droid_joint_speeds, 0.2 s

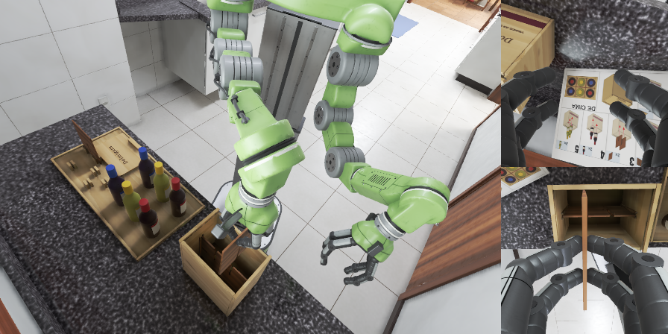R joints -27 85 9 19 119 149 -103, 643 90 366, 0 0 -100, -35 -94 0, 0, tips 18 -6 146, 18 7 146, -18 7 146, -18 -7 146. L joints 27 11 52 70 136 163 -2, 572 328 252, 36 -30 -88, 21 95 -24, 54, tips 18 35 147, 18 -35 147, -18 -35 147, -18 35 147. Torso joints 839. Base. Camera 890 113 874, -63 -11 -77, -34 93 15

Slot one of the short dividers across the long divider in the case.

[0.01, -0.38, 0.22, 0.15, 0.00, -0.01, -0.03, 1.00, 0.000, 0.000, 0.000, 0.000, 0.000, 0.000, 0.000, 0.000, 0.000, 0.000, 0.000, 0.000, 0.00, 0.00, 0.00, 0.00, 0.00, 0.00, 0.00, 0.57, 0.000, 0.000, 0.000, 0.000, 0.000, 0.000, 0.000, 0.000, 0.000, 0.000, 0.000, 0.000, 0.000, 0.000, 0.000, 0.00]
